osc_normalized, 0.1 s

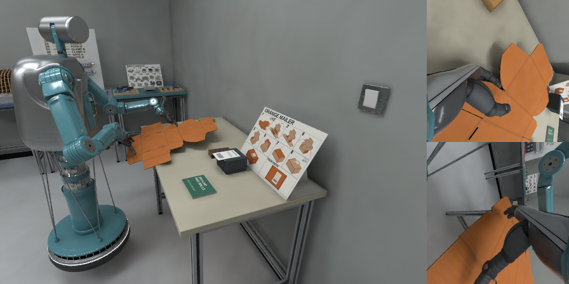R 337 -55 781, 58 3 -81, -4 100 1, 96, tips 15 -37 106, 22 130 107, 4 130 108. L 602 109 853, 10 -99 -14, -60 -17 78, 45, tips 15 -17 124, 21 -77 126, 4 -77 125. Base. Camera 309 -1383 1366, 33 86 -40, 93 -36 1

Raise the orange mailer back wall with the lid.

[0.124, -0.003, 0.030, 0.012, -0.009, 0.000, -1.00, 0.000, 0.000, 0.000, 0.000, 0.000, 0.000, 0.000, 0.000, 0.000, 0.000, 0.000, 0.000, 0.000, 0.000, 0.000, 0.06, 0.000, 0.000, 0.000, 0.000, 0.000, 0.000, 0.000, 0.000, 0.000, 0.000, 0.000, 0.000]
